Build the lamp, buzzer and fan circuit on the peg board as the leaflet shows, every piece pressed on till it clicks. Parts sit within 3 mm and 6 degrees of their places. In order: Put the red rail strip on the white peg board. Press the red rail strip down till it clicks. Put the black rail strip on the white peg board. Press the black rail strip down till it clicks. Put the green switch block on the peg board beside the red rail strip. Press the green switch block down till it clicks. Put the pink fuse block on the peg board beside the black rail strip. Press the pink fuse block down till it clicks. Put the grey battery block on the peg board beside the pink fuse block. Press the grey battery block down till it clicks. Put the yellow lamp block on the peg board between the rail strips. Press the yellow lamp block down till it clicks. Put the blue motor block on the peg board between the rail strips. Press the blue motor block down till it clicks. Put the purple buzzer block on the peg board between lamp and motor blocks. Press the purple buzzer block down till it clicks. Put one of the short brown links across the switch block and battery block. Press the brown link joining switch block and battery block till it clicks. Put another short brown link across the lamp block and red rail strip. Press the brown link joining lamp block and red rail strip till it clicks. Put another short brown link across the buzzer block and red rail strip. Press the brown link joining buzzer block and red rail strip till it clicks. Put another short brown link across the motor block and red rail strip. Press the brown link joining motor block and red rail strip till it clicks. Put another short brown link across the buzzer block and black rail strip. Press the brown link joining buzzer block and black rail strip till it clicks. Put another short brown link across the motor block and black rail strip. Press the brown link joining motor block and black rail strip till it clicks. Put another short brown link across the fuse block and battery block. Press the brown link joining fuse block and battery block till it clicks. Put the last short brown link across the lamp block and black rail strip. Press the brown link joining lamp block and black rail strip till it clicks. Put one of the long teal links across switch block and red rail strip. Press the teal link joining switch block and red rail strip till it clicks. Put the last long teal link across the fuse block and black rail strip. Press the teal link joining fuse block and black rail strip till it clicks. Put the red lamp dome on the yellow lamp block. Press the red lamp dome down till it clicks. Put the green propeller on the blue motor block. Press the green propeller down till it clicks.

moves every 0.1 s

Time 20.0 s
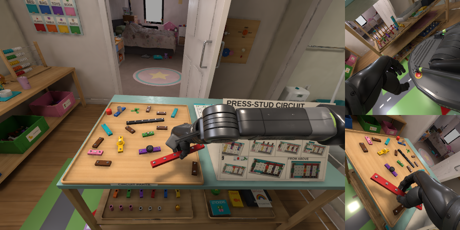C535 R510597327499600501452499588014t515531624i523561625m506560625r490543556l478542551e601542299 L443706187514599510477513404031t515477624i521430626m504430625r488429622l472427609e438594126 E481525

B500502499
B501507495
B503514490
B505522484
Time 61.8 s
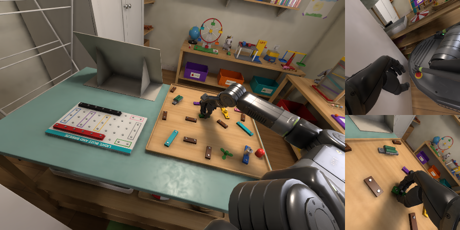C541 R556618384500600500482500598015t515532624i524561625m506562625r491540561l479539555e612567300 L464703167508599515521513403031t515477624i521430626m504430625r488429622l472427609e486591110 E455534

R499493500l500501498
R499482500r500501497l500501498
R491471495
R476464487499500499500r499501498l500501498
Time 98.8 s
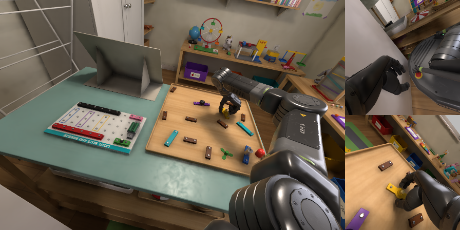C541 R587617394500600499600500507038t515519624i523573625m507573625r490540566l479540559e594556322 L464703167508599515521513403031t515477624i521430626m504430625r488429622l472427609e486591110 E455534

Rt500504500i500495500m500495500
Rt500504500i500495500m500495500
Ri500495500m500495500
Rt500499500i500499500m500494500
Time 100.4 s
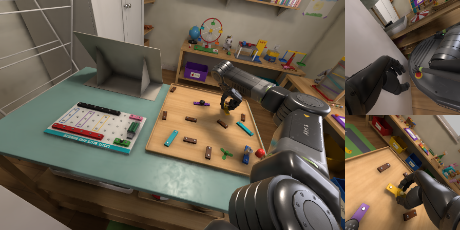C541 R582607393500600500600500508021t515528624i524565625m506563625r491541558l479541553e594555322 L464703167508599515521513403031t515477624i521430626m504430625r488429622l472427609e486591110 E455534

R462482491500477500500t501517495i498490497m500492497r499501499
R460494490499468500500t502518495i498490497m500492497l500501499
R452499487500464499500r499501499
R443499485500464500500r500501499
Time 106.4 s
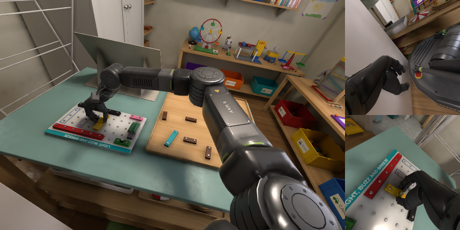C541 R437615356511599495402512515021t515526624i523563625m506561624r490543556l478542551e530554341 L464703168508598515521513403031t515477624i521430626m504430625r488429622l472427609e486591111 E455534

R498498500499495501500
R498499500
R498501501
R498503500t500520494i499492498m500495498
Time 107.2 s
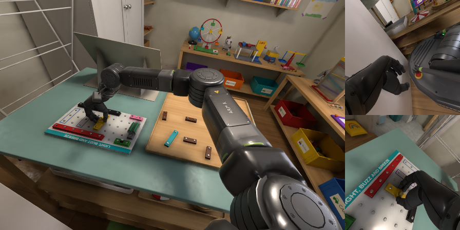C541 R437615356511599494401511511021t516526624i524563625m506561624r490543556l478542551e530555341 L464703168508598515521513403031t515477624i521430626m504430625r488429622l472427609e486591111 E455534

hold
R498502500500496500500e499498500
R497499499500493501500
hold
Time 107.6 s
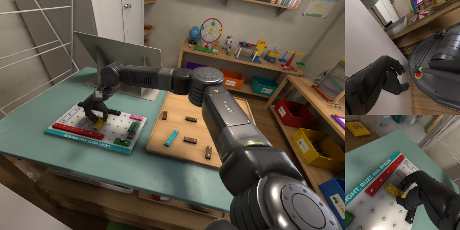C541 R437615355512599495401512507021t516526624i524563625m506561624r490543556l478542551e530554340 L464703167508599515521513403031t515477624i521430626m504430625r488429622l472427609e486591111 E455534

R498501500499498501500
R498503500t498520495
R497505500
R498506500
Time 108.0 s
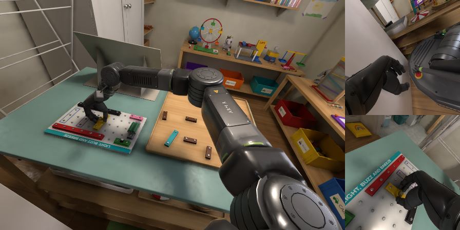C541 R437615355511599494401511505021t516526624i524563625m506561624r490543556l478542551e529554340 L464703167508598515521513403031t515477624i521430626m504430625r488429622l472427609e486591111 E455534

R498507500
hold
hold
R499504500t498515496i499495499m500497499
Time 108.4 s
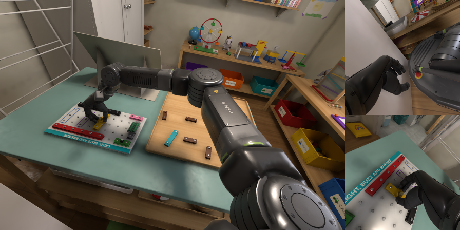C541 R437615356511599494401511505021t516526624i524563625m506561624r490543556l478542551e529555340 L464703168508598515521513403031t515477624i521430626m504430625r488429622l472427609e486591111 E455534

R500501500t499505499i500498500m500499500
R500500500t500499500i500501500m500501500
Rt500498500
Rt500498500i500502499m500502499
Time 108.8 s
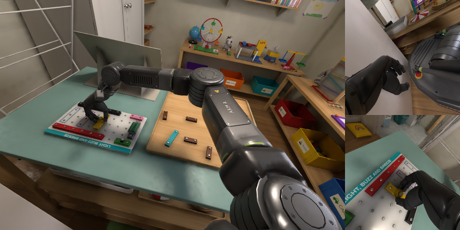C541 R437615355511599494401511505024t517524624i524564625m506562625r490543556l478542551e530554340 L465703167508599515521513403031t515477624i521430626m504430625r488429622l472427609e487591110 E455534

R500501500t500498500i500502500m500503500
Rt500494500i500507500m500508500r500499501l500499501
Rt499494500i500507500m500508501r500498504l500500503
Rt498494500l500499503
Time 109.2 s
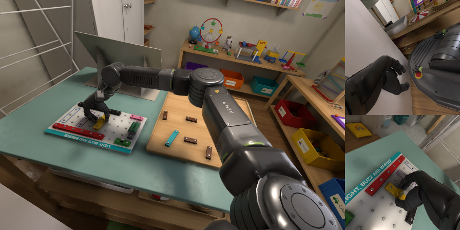C541 R437615355511599494401511505037t516519624i524571625m506570625r490541559l478541553e530554340 L465703167508598515521513403031t515477624i521430626m504430625r488429622l472427609e487591110 E455534

R500500500501500501500r500499507l501497504
R501497499503500506500t499502500m501502500l501498505
R503494499505500511500r500500504l500500503
R505492499504500509500t500503500r500500502l500500503
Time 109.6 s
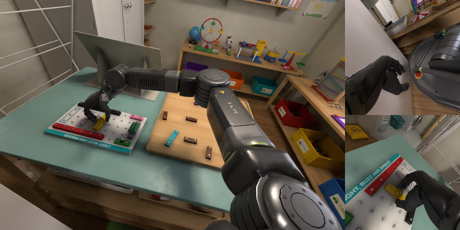C541 R438614355501600499400501505038t515520624i524572625m507573625r490541565l478539558e535555340 L465703167508598515521513403031t515477624i521430626m504430625r488429622l472427609e487591110 E455534

R504492498t500502500r500500502
R501494499
R500497499
hold
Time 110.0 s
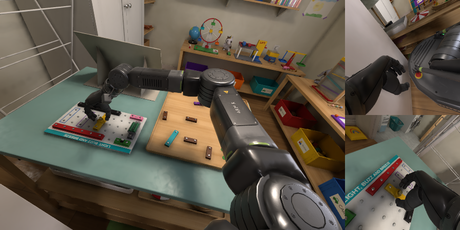C541 R438612355500600500400500505036t515521624i524572625m507573625r490541566l479539559e538554341 L465703167508598515521513403031t515477624i521430626m504430625r488429622l472427609e487591110 E455534

hold
Rt500502500i500498500m500497500
Rt500504500i500496500m500495500
R500499500
Rt500504500i500496500m500495500
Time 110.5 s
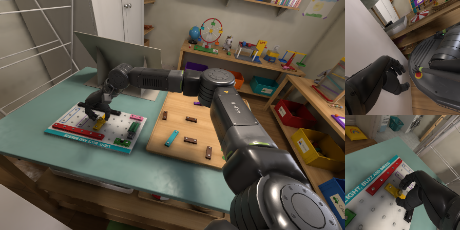C541 R438612354500600499400500505031t515524624i524570625m507569625r490541566l479539559e538554341 L464703167508599515521513403031t515477624i521430626m504430625r488429622l472427609e487591110 E455534

Rt500503500i500496500m500495500
Rt500503500i500496500m500495500
Rt500503500i500496500m500495500
Rt500504500i500496500m500495500
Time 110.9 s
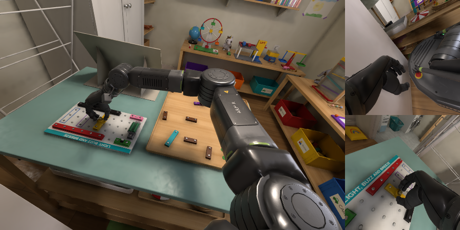C541 R438612354500600499400500505022t515527624i524565625m507563625r490541566l479539559e538554341 L464703167508599515521513403031t515477624i521430626m504430625r488429622l472427609e487591110 E455534

Rt500504500i500496500m500495500
Rt500504500i500496500m500495500
Rt500504500i500496500m500495500
Rt500504500i500496500m499500500
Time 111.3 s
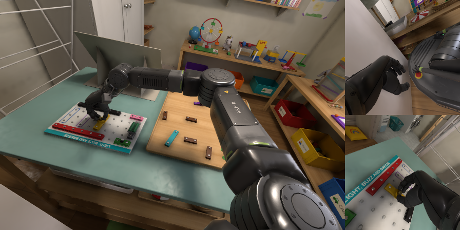C541 R438612354500600500400500505011t515532624i524559625m507558626r490541566l479539559e538554341 L465703167508599515521513403031t515477624i521430626m504430625r488429622l472427609e487591110 E455534

Rt500504500i500495500
Rt500499500i500495500
Ri500495500
Rt500502500i500499500m500499500
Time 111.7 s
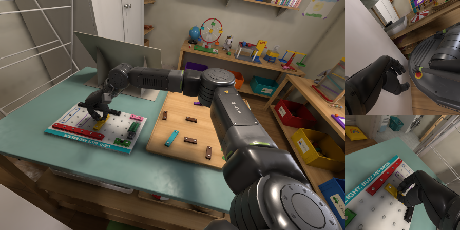C541 R438612354500600499400500505008t515533624i524555626m506558625r490541566l479539559e538554341 L464703167508599515521513403031t515477624i521430626m504430625r488429622l472427609e487591110 E455534

Rt500508499i499498499m500497499r500500498l500501499
Rt500506499i499499499m500498499r500500497l501501498
Rt500505499i499497499m500497499l501500497
R500502500t500505499m500496499r500500497l500500498
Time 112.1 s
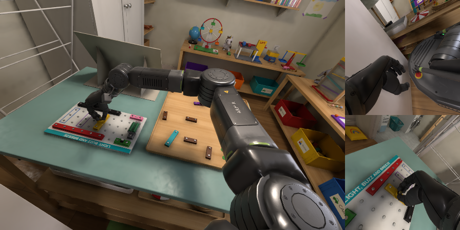C541 R438612354500600499400500505006t515535625i524555626m506558625r490541564l479540557e538554341 L464703167508599515521513403031t515477624i521430626m504430625r488429622l472427609e487591110 E455534

R500503500t501506498r500500497l500500498
R500504500t501507498l500501498
R500505500t501508497i499497498m500496498r500500497l501501498
R500507500t501509497i499496498l500501498
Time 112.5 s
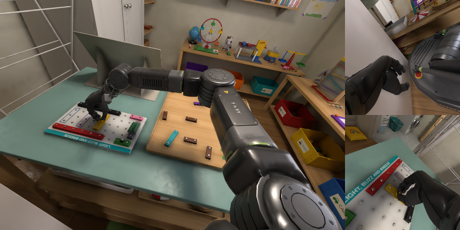C541 R438612355499600500400499505006t515535625i523554625m506557625r490541561l479540555e538554341 L464703167508598515521513403031t515477624i521430626m504430625r488429622l472427609e487591111 E455534

R500508500r500500497l500501498
R501510500t501510497r500501498l500500498
R501513500r499501498l500501498
R501516500
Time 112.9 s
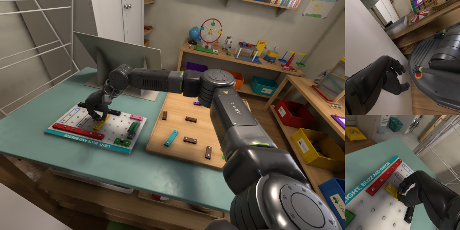C541 R438612355499600500400499505006t515535624i523554625m506557624r490541558l479541553e538555341 L464703168508598515521513403031t515477624i521430626m504430625r488429622l472427609e486591111 E455534

R501519500
R501520500r500501499l500500499e498504500
R502521500e499503500
R502521500
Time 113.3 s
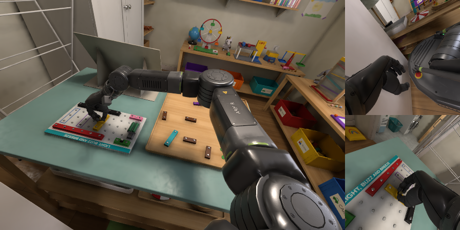C541 R437613355498600500400498505006t515534624i523553624m506556624r490542557l478542551e537555342 L464703168508598515521513403031t515477624i521430626m504430625r488429622l472427609e486591111 E455534

hold
hold
R502511500t501509498i500499500m500499500l500500501
R502500500t500505499i500503500m500501501r500499502l501499503
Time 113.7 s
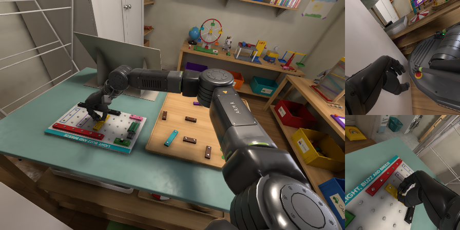C541 R437613355499600500400499505006t515534624i523553625m506556624r490542556l478542551e537555342 L464703168508598515521513403031t515477624i521430626m504430625r488429622l472427609e486591111 E455534

R503489500t500495500i501512501m501509502r500498507l501498507
R508479499t500489500i501517500m501514501r500499505l501498505
R527473495t500487500i500515500
R549478492t500492500i500508500m500507500r500500502l500500502e550489497
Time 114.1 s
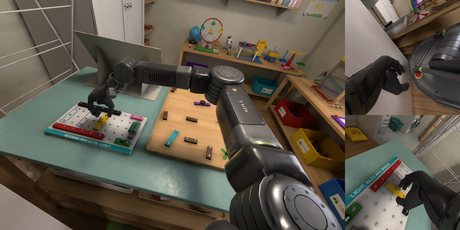C541 R446605353500600500400500505031t515524624i524570625m507570625r490541562l479539557e544551341 L465703167509598515521513403031t515477624i521430626m504430625r488429622l472427609e487591110 E455534

R563488491500499500500t500497500e562495493
R567496489r500500502e566501487
R568501489r500500502l500500501e567505481
R569501489500499500500r500500502
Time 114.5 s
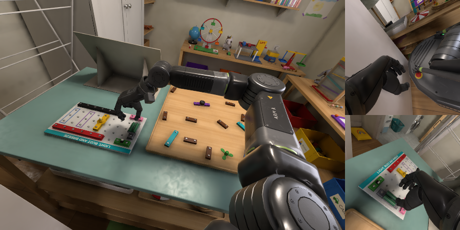C541 R470603350499600500400499504034t515522624i524571625m506571625r490541564l478539559e570551336 L464703167508599515521513403031t515477624i521430626m504430625r488429622l472427609e486591110 E455534

R568502489l501500501
R569501489
R568501489499499499500
R568501489
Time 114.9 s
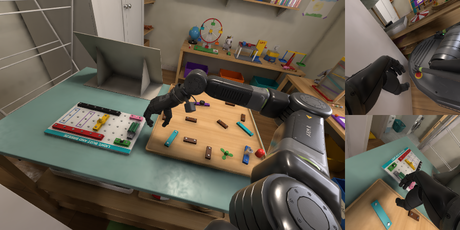C541 R501603345499600500400499503034t515522624i524571625m506571625r490541566l479539559e595555321 L464703167508599515521513403031t515477624i521430626m504430625r488429622l472427609e486591110 E455534

R569501489e549513449
R569501489e542515445
R567501489499499499500e536515444
R568500490
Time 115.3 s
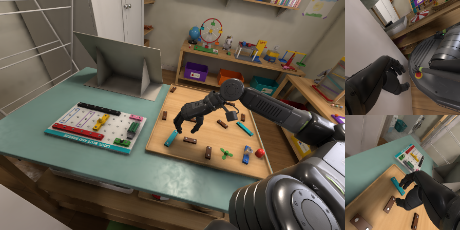C541 R529604340499600500400499503034t515522624i524571625m506571625r490541566l479539559e613561299 L464703168508599515521513403031t515477624i521430626m504430625r488429622l472427609e486591111 E455534

R568500490
R569501489500499499500
R568500489e512512450
R568500490499499499500e508510456
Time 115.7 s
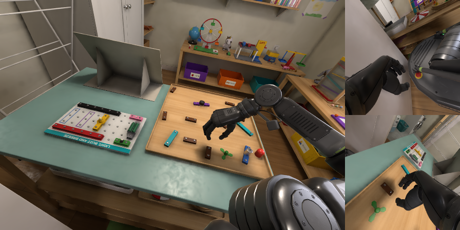C541 R558604336499600501400499502034t515522624i524571625m506571625r490541566l479539559e621565277 L464703168508599515521513403031t515477624i521430626m504430625r488429622l472427609e486591111 E455534

R568500490e505507461
R567499490e503504467
R561499490500499499500
R551499492
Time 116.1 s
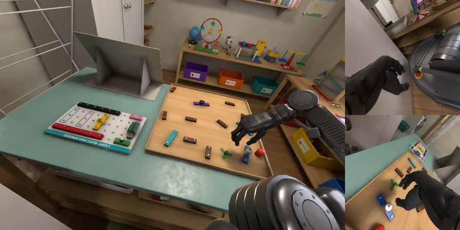C541 R581604332499600500400499501034t515522624i524571625m506571625r490541566l479539559e622568263 L464703168508599515521513403031t515477624i521430626m504430625r488429622l472427609e486591111 E455534

R538499494
R526500496
R513499498
R504499500
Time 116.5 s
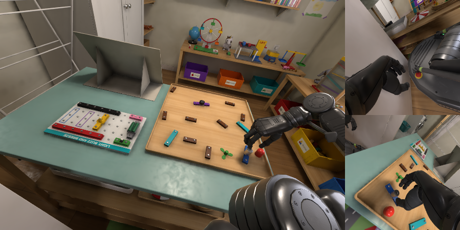C541 R594604330500600500400500501034t515522624i524571625m506571625r490541566l479539559e623567259 L464703168508599515521513403031t515477624i521430626m504430625r488429622l472427609e486591111 E455534

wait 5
R498499500
hold
R498499500
hold
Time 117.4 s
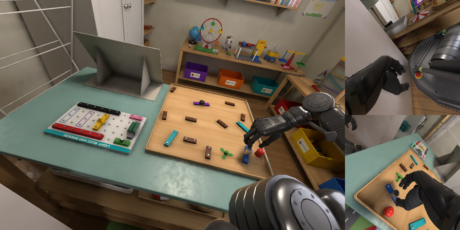C541 R593604330500600500400500501034t515522624i524571625m506571625r490541566l479539559e623567259 L464703168508599515521513403031t515477624i521430626m504430625r488429622l472427609e486591111 E455534

hold
R496505500
R495511500
R495517500
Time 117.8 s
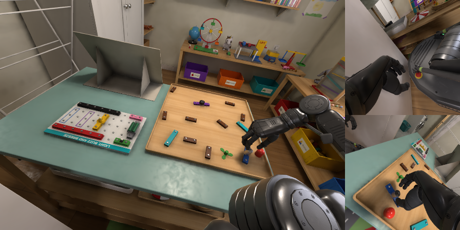C541 R592607330500600500400500500034t515522624i524571625m506571625r490541566l479539559e623567259 L464703168508599515521513403031t515477624i521430626m504430625r488429622l472427609e486591111 E455534

R497520500500501500500
R498518500
R499514500t500502500i500498500m500497500
R499508500t500505500i500496500m500495500
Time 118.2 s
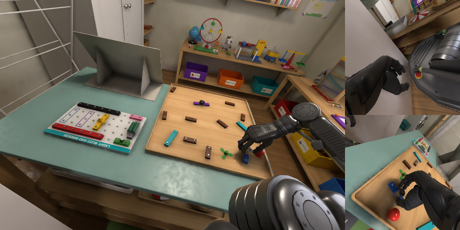C541 R592614330500600500400500501032t515523624i524570625m506570625r490541566l479539559e622570259 L464703168508599515521513403031t515477624i521430626m504430625r488429622l472427609e486591111 E455534

R499503500i500496500
R499500500t500504500i500496500m500495500
Rt500504500i500496500m500495500
Ri500496500m500495500
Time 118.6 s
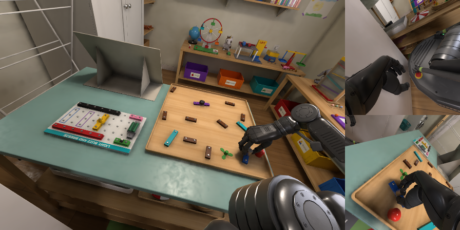C541 R592615330500600500400500501022t515528624i524566625m506564625r490541566l479539559e622570258 L464703168508599515521513403031t515477624i521430626m504430625r488429622l472427609e486591111 E455534

Rt500504500i500496500m500495500
Rt500499500i500496500m500500499
Ri500495500m500501500
Rt500506499i499498500m500497499
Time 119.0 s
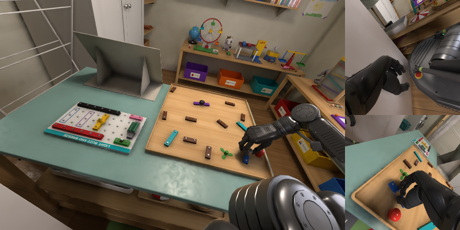C541 R592615330500600500400500501020t515527625i524562626m506563625r490541566l479539559e622570258 L464703168508599515521513403031t515477624i521430626m504430625r488429622l472427609e486591111 E455534

Rt501516496i499496498m500492498r500500498l500500498
Rr500500497
Rt502516495i499494498m499493497l501500497
Rm499492496r500500497
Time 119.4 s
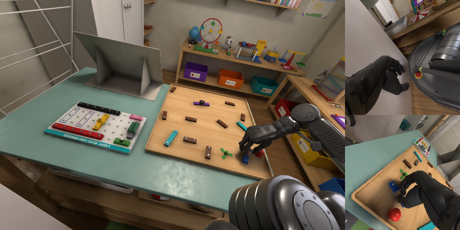C541 R592615330500600500400500501017t515530624i524562625m507562625r490540563l479539557e622570258 L464703168508599515521513403031t515477624i521430626m504430625r488429622l472427609e486591111 E455534

R498493500t502516495i498493498m499491496r500500497l501500498
R497482500i498492497l500500498
R486473504r500500497l500500498
R468470511e501493516
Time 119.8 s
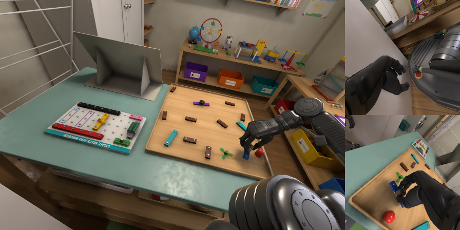C541 R590609331500600500400500502016t516531624i523562625m506561625r490540560l479540555e622568259 L464703168508599515521513403031t515477624i521430626m504430625r488429622l472427609e485591111 E455534

R450475517t501517495r500501497l500501498e500495526
R439485521t501519494i499491497m500490496l500501498e498496534
R435493522t501521493i499490497m500489496l500501498e495496540
R433496522m500489495r499501498
